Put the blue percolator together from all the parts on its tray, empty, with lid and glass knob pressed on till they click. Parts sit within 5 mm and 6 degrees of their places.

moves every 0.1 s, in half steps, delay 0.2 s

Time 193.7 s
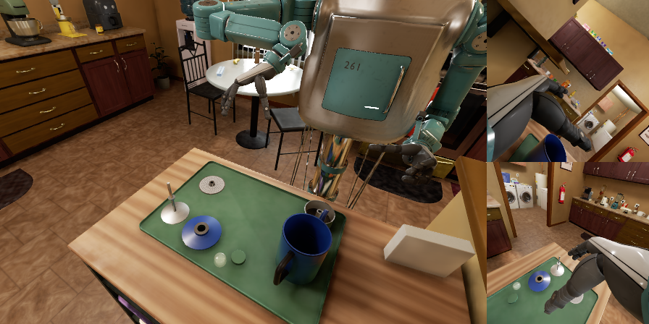C539 R507573392493587451401500514096t515488623i521606624m504606625e479528454 L589579353401491485484512598096t515512623i521394624m504394625e681593435

hold
R500506500e499512502 L500506500
R500520500e500538503 L500520500e500520500
R500536500e500558503 L500536500e500534500
R500548500e500556500 L500546500e502542497
R500550500e498550499 L500550500e502544497
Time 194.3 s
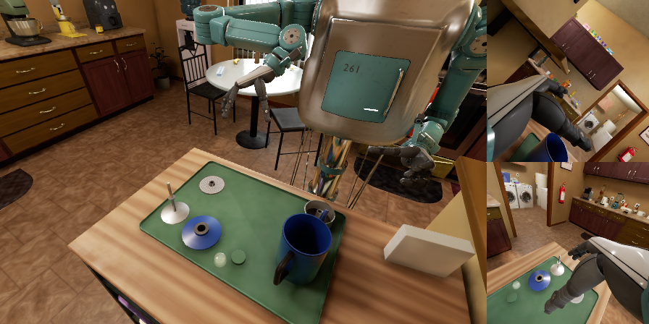C539 R507576392493587451401500514096t515488623i521606624m504606625e479531455 L589582353401491485484512598096t515512623i521394624m504394625e681595435

R500544500e500542497 L500546500e501542498
R500532500e498534496 L500532500e496540502
L500514500
hold
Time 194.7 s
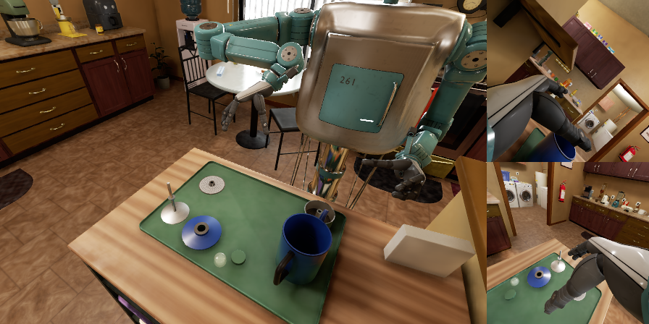C539 R507586392493587451401500514096t515488623i521606624m504606625e478542454 L589592353401491485484512598096t515512623i521394624m504394625e682604435

hold
hold
hold
hold
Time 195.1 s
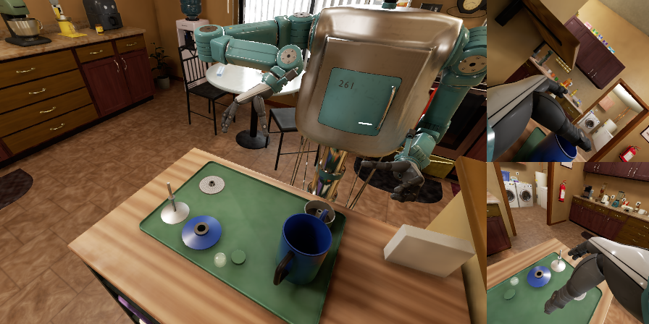C539 R507586392493587451401500514096t515488623i521606624m504606625e478544454 L589593353401491485484512598096t515512623i521394624m504394625e681606435

Rm500499500
Ri498500500m500485500
Ri496500500m500453485
Ri495500500m501445465
Rm502459453
Ri498500500m502483465
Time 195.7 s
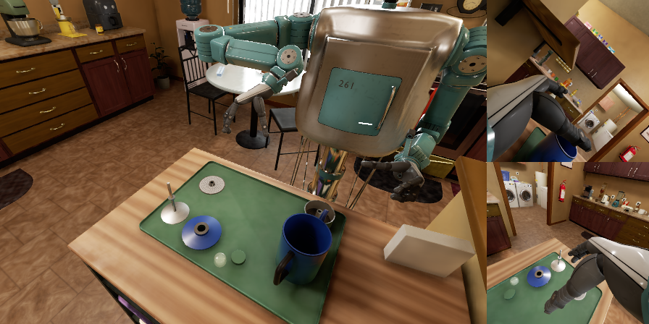C539 R507586392493587451401500514092t515488623i519605624m504585623e478544454 L589593353401491485484512598096t515512623i521394624m504394625e681606435

hold
hold
Rm500500498
R487508498500496500500t500505501i500495501
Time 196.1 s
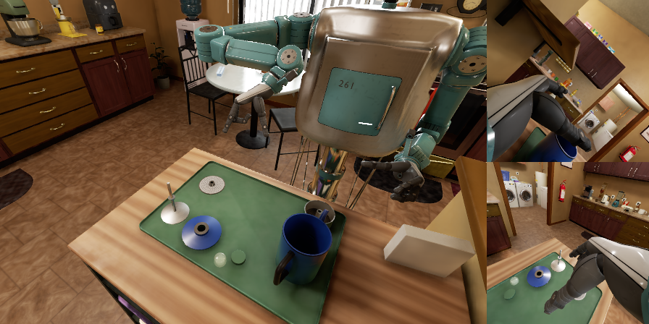C539 R507586392493587451401500514072t515488623i516605624m506544576e478544454 L589593353401491485484512598096t515512623i521394624m504394625e681606435

R464520495498490499500t500511501i500489501e490484550
R439534494498484499500t500512501i500488501e486484582
R418542493496478499500t500513500i500487500
R408550493496472499500t500512500i500487500
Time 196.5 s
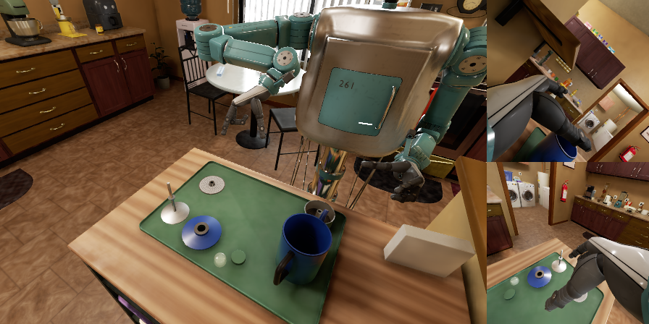C539 R504588391495587451401500511063t515493624i516599625m506544574e477543459 L589593353401491485484512598096t515512623i521394624m504394625e681606435

R403550492494472501500t500513500i500487500
R402550491494472501500t500513500i500487500
R402552491494472498500t500511500i500488500
R400552492494472498500t500510500i500488500
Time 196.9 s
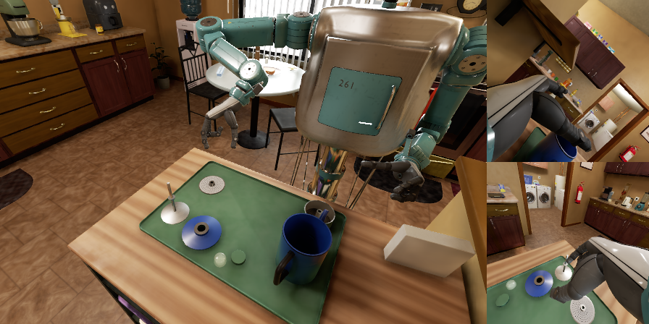C539 R488597390503586449400501495042t515507624i516584625m506544574e477542479 L589593353401491485484512598096t515512623i521394624m504394625e681606435

R400552492496472499500t500509500i500496500
R402552491496472499500t500509500i500495500
R403552489496472499500t500501499i500496499
R412548491494474501500t501510497i501484496m500500498
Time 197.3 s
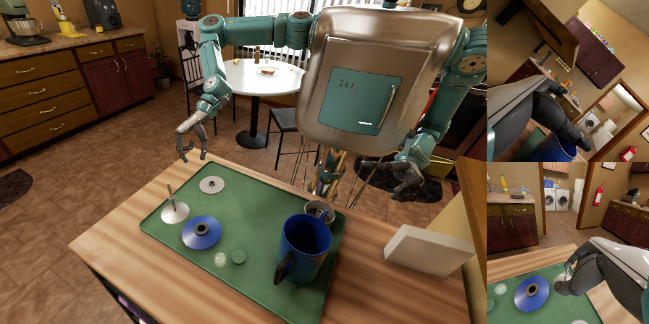C539 R466609387516584448404501473019t515522624i516569625m506544574e478542487 L589593353401491485484512598096t515512623i521394624m504394625e681606435

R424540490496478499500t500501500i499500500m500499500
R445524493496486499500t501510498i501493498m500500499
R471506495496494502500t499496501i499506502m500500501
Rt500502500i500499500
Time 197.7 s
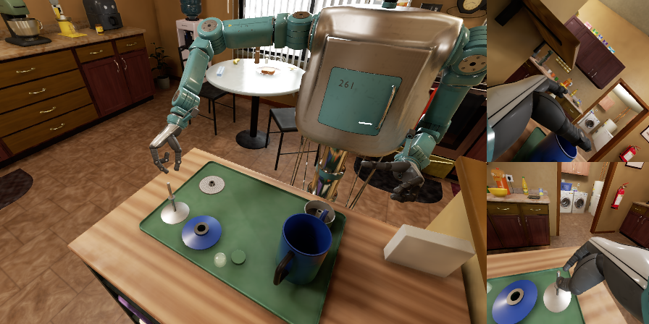C539 R448619386527582450411502455007t516530623i516559623m506544573e477544481 L589593353401492485484512598096t515512623i521394624m504394625e681606435

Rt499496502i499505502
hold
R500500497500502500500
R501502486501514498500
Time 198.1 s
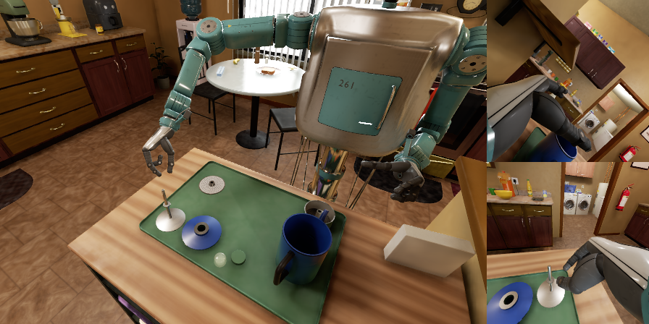C539 R445620385528582449412500452008t516530624i516562625m506543574e477544478 L589593353401491485484512598096t515512623i521394624m504394625e681606435

R501502476500526500500i500501500
R500500470500532500500
R497498470499530502500
R500498480499518502500
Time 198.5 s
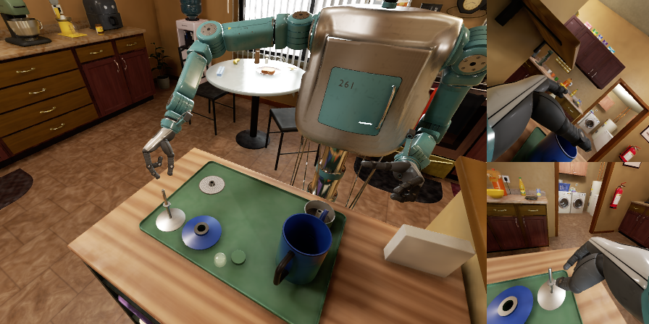C539 R444621383523582447408501461011t515528625i515565626m506544574e477547478 L589593353401491485484512598096t515512623i521394624m504394625e681606435

R500500493500508500500
hold
hold
hold
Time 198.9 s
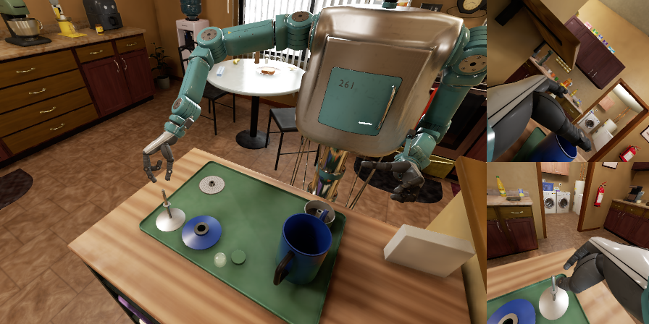C539 R444620378515582444403500474012t515528625i515565626m506544574e477550475 L589593353401492485484512598096t515512623i521394624m504394625e681606435

R502510491
R503520482
R506528479
R506530479
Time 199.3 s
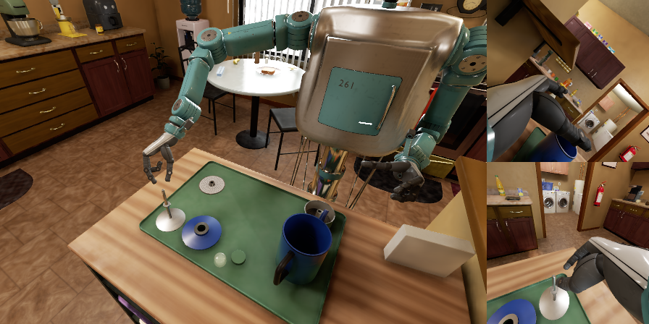C539 R444622377515582444403500475012t515528625i515565626m506544574e477550474 L589593353401491485484512598096t515512623i521394624m504394625e681606435

R505526484
R504518488
R502510494
R500504497
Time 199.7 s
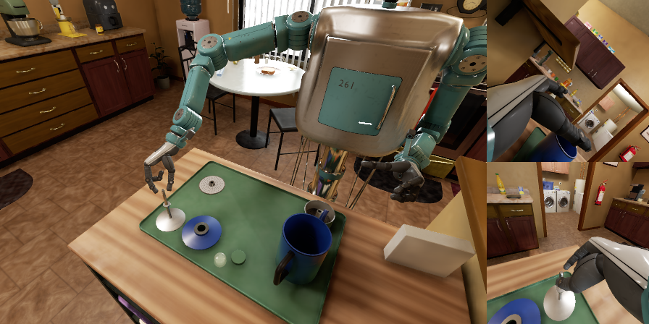C539 R445627374515582444403500475012t515528625i515565626m506544574e478554469 L589593353401492485484512598096t515512623i521394624m504394625e681606435

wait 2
Rt500505500i500496500
Rt500507500i500494500
Rt500507500i500494500
Rt500506500i501494500
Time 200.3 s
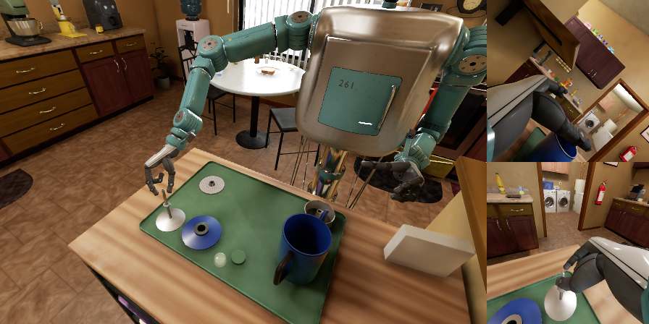C539 R445628373515582444403500475012t515528625i515565626m506544574e479555468 L589593353401491485484512598096t515512623i521394624m504394625e681606435

Rt500506500i501494500
Rt500506500i501494500
Rt500504498i500496498
Rt501507497i501492497m500500498
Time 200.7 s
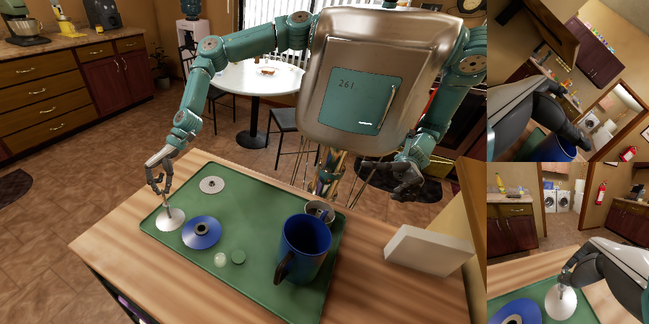C539 R445628373515582444403500475000t515536625i516558626m506544574e479555468 L589593353401491485484512598096t515512623i521394624m504394625e681606435

Rt501509496i501491496m500500497
Rt501510497m500500497
Rm500500497
Rm500500497
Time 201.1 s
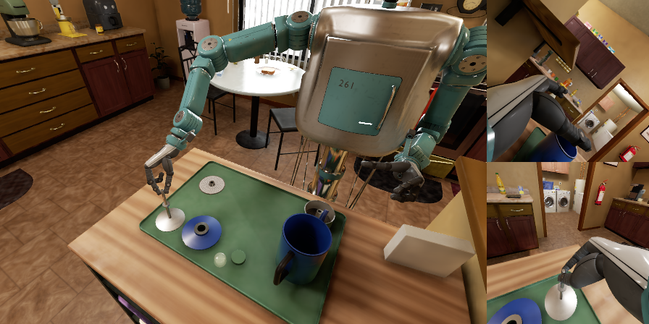C539 R445628373515582444403500475000t515537625i516557626m506544573e479555468 L589593353401491485484512598096t515512623i521394624m504394625e681606435

hold
Rm500500497
R500498500
R500494500m500500497
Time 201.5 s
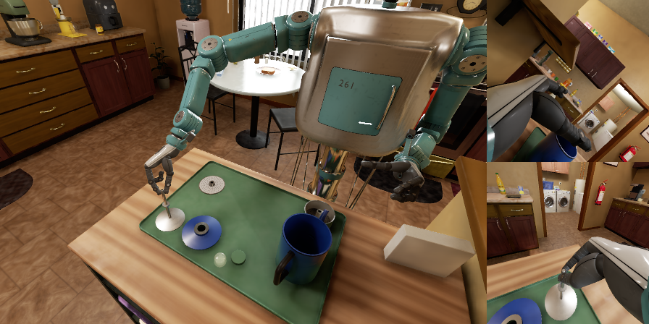C539 R445628373515582444403500475000t515537625i516557626m506544569e479555468 L589593353401491485484512598096t515512623i521394624m504394625e681606435

R500484500
R503470500m500500497
R506454499
R510438497e492466514
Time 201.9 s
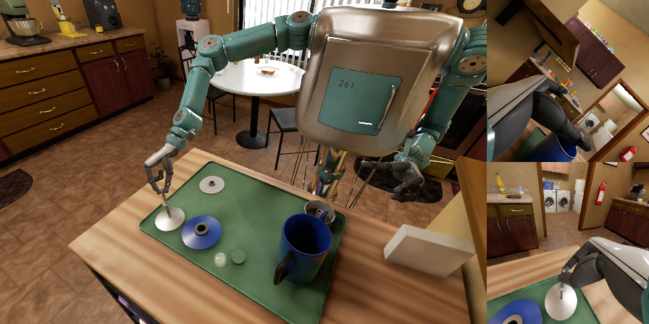C539 R445627373515582444403500475000t515537625i516557626m506544566e478555468 L589593353401491485484512598096t515512623i521394624m504394625e681606435

R519424492m500501498e492462517
R531412489e494464515
R545412484
R560418477
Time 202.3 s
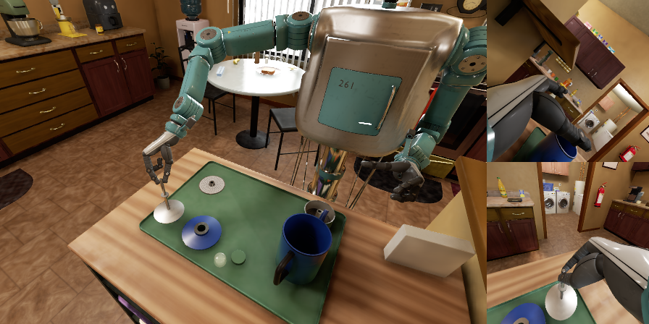C539 R447614372515582444403500475000t515537625i516557626m506544563e477548471 L589593353401491485484512598096t515512623i521394624m504394625e681606435

R572430472
R584442466
R593456463
R599468462
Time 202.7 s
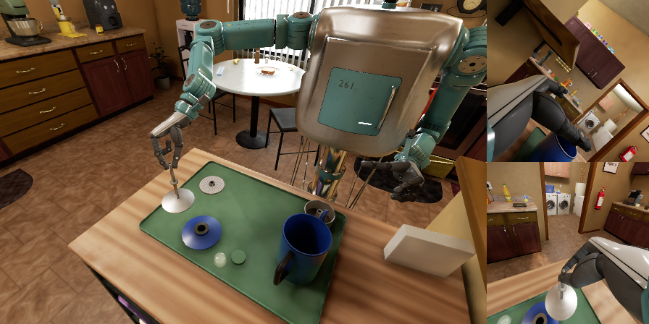C539 R459597368515582444403500475000t515537625i516557626m506545562e476543472 L589593353401491485484512598096t515512623i521394624m504394625e681606435

R602476462e505498441
R603480460e508496433
R606482460
R606482460
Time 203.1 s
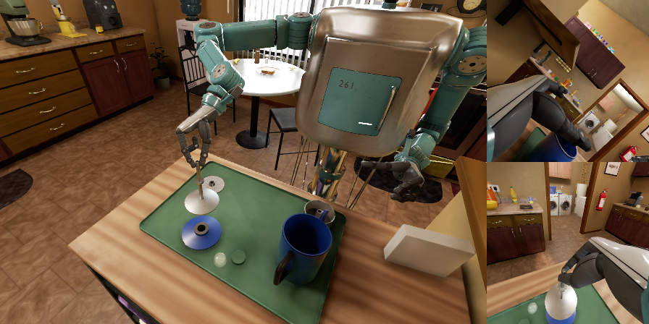C539 R477590361515582444403500475000t515537625i516557626m506545562e477543463 L589593353401491485484512598096t515512623i521394624m504394625e681606435

R606484460
R604484459
R606484460
R605484461
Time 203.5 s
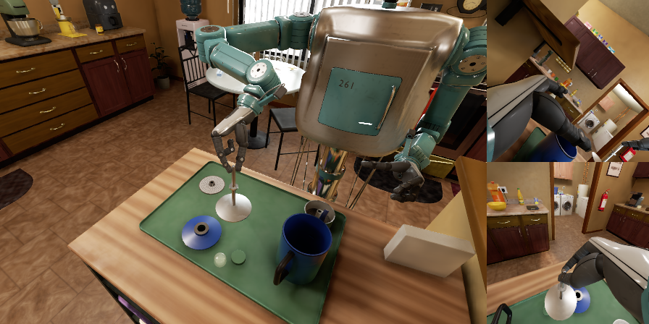C539 R502586351515582444403500475000t515537625i516557626m506545562e481543446 L589593353401491485484512598096t515512623i521394624m504394625e681606435

R605488461
R602494462
R592500464
R579506469
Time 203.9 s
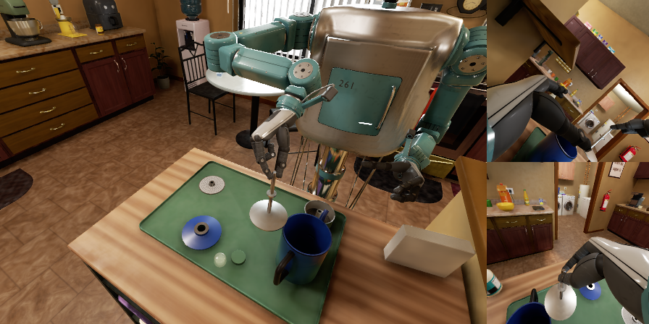C539 R524583343515582444403500475000t515537625i516557626m506545562e490544427 L589593353401491485484512598096t515512623i521394624m504394625e681606435

R563512477
R545516484e538496466
R528514489e524488478
R514510495e510488490
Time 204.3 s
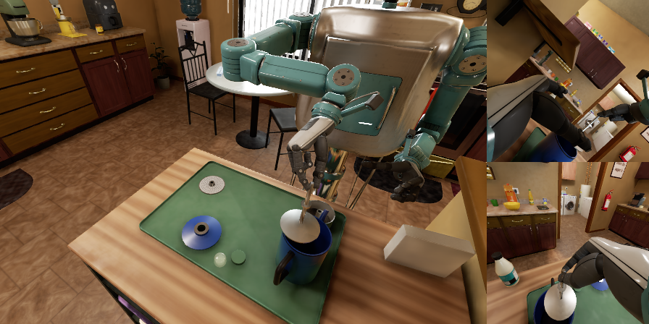C539 R540583337515582444403500475000t515537625i516557626m506545562e502545414 L589593353401491485484512598096t515512623i521394624m504394625e681606435

Re502490497
R500502500
hold
hold
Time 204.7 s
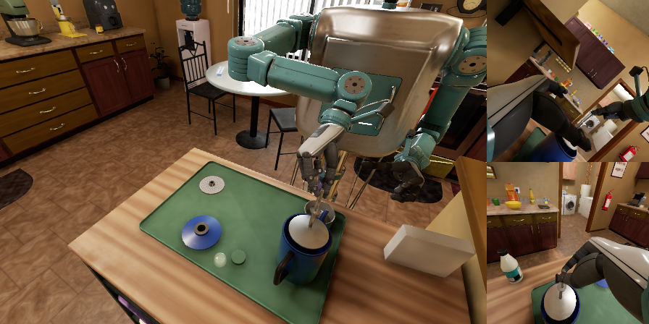C539 R545586335515582444403500475000t515537625i516557626m506545562e505543412 L589593353401491485484512598096t515512623i521394624m504394625e681606435

hold
R499508502
R499518502498502499500
R500534503
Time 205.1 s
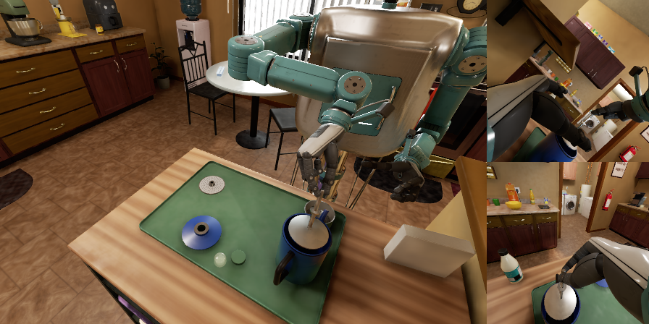C539 R545586335515582444403500475000t515537625i516557626m506545562e505543411 L589593353401491485484512598096t515512623i521394624m504394625e681606435

R502546501
R500564500
R500574500
R502580501
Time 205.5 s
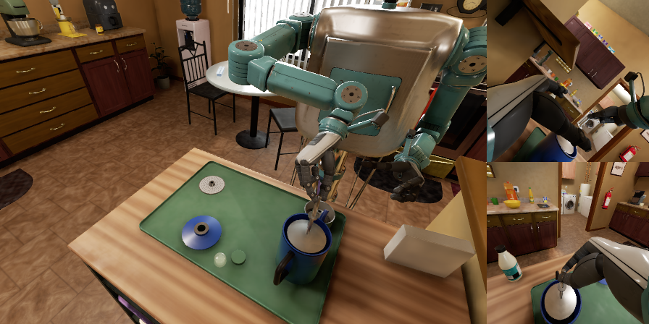C539 R545593335515581444403501476000t515537625i516557626m506545562e506546412 L589593353401491485484512598096t515512623i521394624m504394625e681606435

R502582501
R500582500e515526496
R500580500e518508489
R500570500e518502489
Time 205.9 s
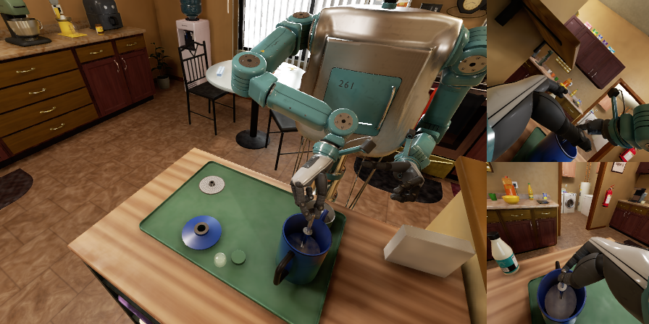C539 R546609335515581444403501475000t515537625i516557626m506545562e508555412 L589593353401492485484512598096t515512623i521394624m504394625e681606435

R499558502e518512493
R500540500t502509497
R500524500
hold
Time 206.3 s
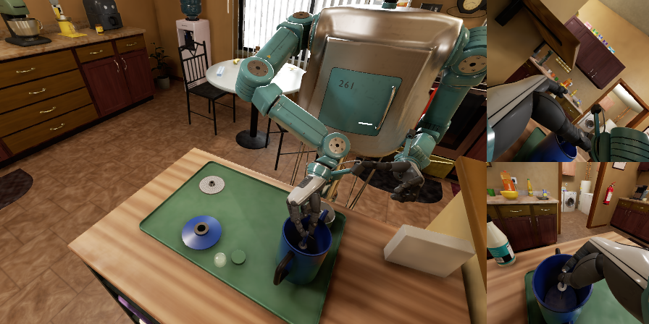C539 R546624335515581444403501476000t515537625i516557626m506545562e512557410 L589593353401491485484512598096t515512623i521394624m504394625e681606435

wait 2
Rt501507498i501493498
Rt500502499i500498499
Rt500499500i500501500
Rt500499500i500501500
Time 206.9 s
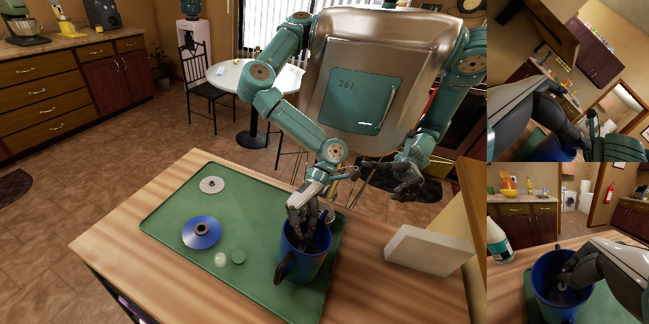C539 R546627335515581444403501476000t515537624i516557626m506545562e513559410 L589593353401491485484512598096t515512623i521394624m504394625e681606435

Rt500498500i500502500
Rt500498500i499502500
Rt500496500i499504500m500500502
hold
Rm500499507
Rm500497506
Rm500499507
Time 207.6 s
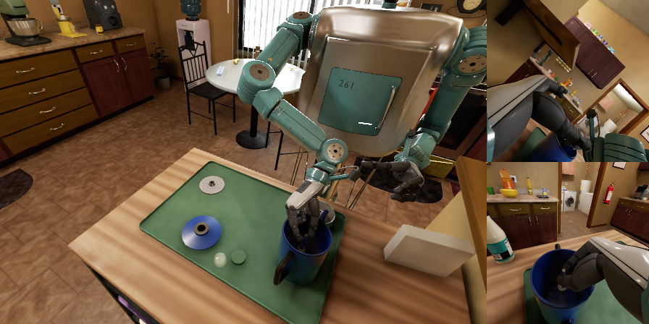C539 R546627335515581444403501476007t515532625i515562626m507545564e513559410 L589593353401491485484512598096t515512623i521394624m504394625e681606435

Rm500500505
hold
Rm500500502
hold
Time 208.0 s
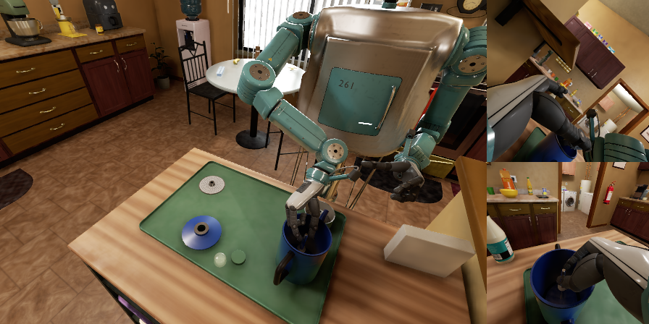C539 R546627335515581444403501476007t515532625i515563626m507543573e513559410 L589593353401491485484512598096t515512623i521394624m504394625e681606435

hold
R500480500
R500458500
R500442500
R498442499
R500464500
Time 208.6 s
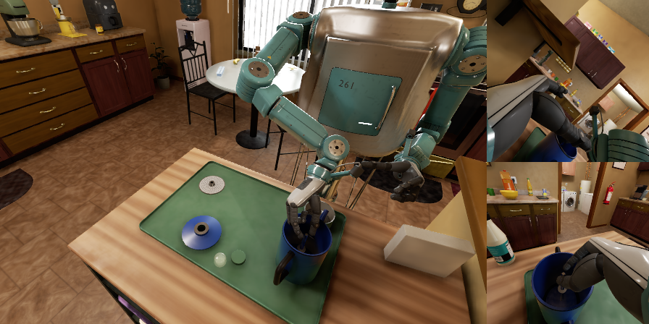C539 R546623335515581444403501476007t515532625i515563626m507543574e512556410 L589593353401491485484512598096t515512623i521394624m504394625e681606435

R500488500
R500498500
hold
hold
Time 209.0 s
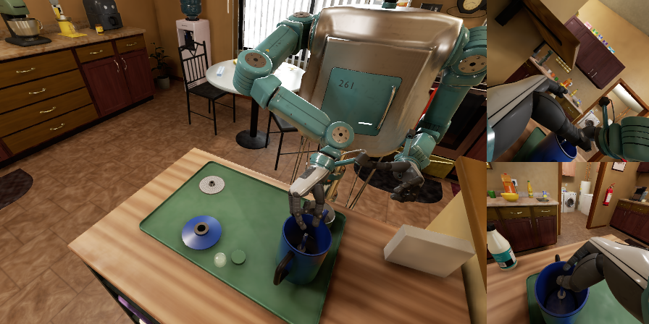C539 R546615335515581444403501476007t515532625i515563626m507543574e510552410 L589593353401491485484512598096t515512623i521394624m504394625e681606435

Rt500498500i500502500m499500501
Rt500490502i500512502m499501510
Rt500475502i503527502m498514534
Rt500467500i506534499m498544547
Rt500468497i506527497m499557538
Rt500479496i506517496m502542516
